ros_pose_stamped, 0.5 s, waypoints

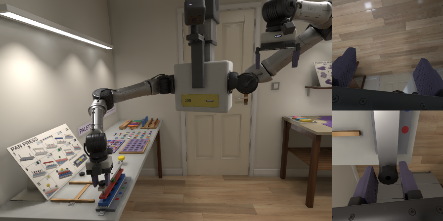R 571 -282 906, 0 0 -100, -51 86 0, 37. L 342 336 1347, 0 0 -100, 0 -100 0, 94. Base. Camera 1069 288 1333, -88 -44 -19, -44 90 -5
right_pose: {position: {x: 0.5706, y: -0.2821, z: 0.9056}, orientation: {x: 0.263, y: -0.965, z: -0.001, w: 0.001}}
right_gripper: {position: 0.0368}
left_pose: {position: {x: 0.3417, y: 0.3362, z: 1.3474}, orientation: {x: 1.000, y: 0.001, z: 0.000, w: 0.000}}
left_gripper: {position: 0.0940}
base: {forward: 0.0000, left: 0.0000, turn_left: 0.000}

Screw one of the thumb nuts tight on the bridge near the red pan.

right_pose: {position: {x: 0.5707, y: -0.2819, z: 0.9056}, orientation: {x: 0.263, y: -0.965, z: -0.001, w: 0.001}}
right_gripper: {position: 0.0208}
left_pose: {position: {x: 0.3417, y: 0.3362, z: 1.3475}, orientation: {x: 1.000, y: 0.001, z: 0.000, w: 0.000}}
